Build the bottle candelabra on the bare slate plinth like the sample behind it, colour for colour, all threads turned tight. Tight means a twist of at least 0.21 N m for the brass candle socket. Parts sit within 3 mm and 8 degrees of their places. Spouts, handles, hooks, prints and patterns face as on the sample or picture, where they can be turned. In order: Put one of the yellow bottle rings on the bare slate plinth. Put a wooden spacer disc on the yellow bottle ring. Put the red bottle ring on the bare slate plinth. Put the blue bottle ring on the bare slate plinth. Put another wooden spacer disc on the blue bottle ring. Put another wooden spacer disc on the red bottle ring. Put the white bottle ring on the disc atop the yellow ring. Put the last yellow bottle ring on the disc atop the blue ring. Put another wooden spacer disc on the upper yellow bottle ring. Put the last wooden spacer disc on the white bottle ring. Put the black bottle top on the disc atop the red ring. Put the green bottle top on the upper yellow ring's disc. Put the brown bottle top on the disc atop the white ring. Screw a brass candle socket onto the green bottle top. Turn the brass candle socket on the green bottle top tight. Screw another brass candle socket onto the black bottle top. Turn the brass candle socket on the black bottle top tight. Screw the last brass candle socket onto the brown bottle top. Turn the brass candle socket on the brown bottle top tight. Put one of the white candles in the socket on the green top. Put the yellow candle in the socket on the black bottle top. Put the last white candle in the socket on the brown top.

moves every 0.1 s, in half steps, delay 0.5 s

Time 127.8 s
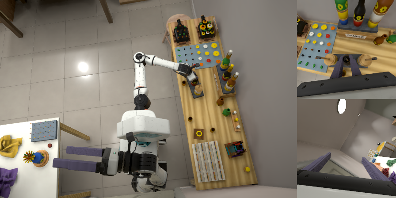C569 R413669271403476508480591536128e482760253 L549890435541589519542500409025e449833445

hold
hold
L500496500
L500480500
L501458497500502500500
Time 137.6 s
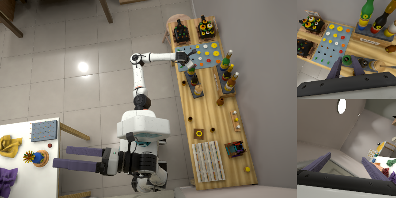C569 R413669271403476508480591536128e482760253 L543877456538589525554500416038e445836445

L555522436500494500500
L559538430500494500497
L561544430500494500500
L561546430500494500500
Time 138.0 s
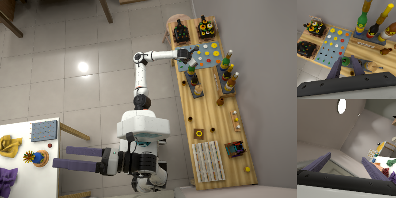C569 R413669271403476508480591536128e482760253 L547866452538589526556500417038e451833445

L561546430500494500500e575482480
L561544430499494498500e578482475
L560542432499494498500e579492470
L559546430500494500500
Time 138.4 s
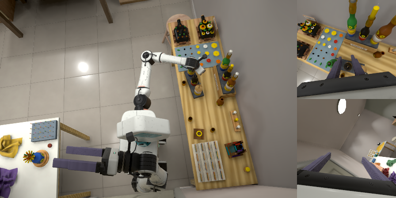C569 R413669271403476508480591536128e482760253 L559870438536589527560500420038e464829445

L561546430499494498500
L561544430499494498500
L560544432500494500500
L558542433500496500500
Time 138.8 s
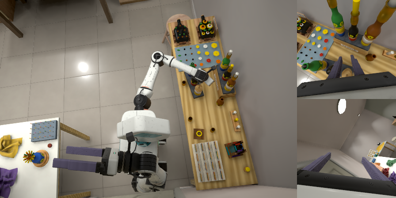C569 R413669271403476508480591536128e481760253 L574882421534589529564501423035e486826438

L555540436499496498500
L543536450
L526530471
L512520486
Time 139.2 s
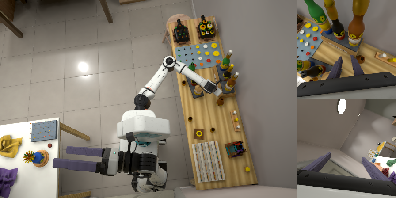C569 R413669271403476508480591536128e482760253 L585890407533589531567501426035e499827431

hold
L500502500
hold
hold
